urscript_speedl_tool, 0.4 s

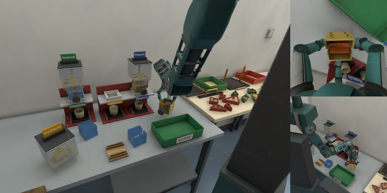R 157 498 830, 0 100 -2, -90 -1 -44, 75, tips 0 -45 152, 44 25 152, -36 21 152. Base. Camera 611, 2 49 87, 100 -4 0

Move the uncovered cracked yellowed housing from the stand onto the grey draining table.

speedl(in_tool([-0.014, -0.038, 0.117, -0.02, 0.01, 0.11]), a=5)
rq_move(151)
set_thumb([0.000, -0.012, 0.005])
set_index([0.012, 0.007, 0.006])
set_middle([-0.010, 0.005, 0.004])
set_base([0.000, 0.000, 0.000])
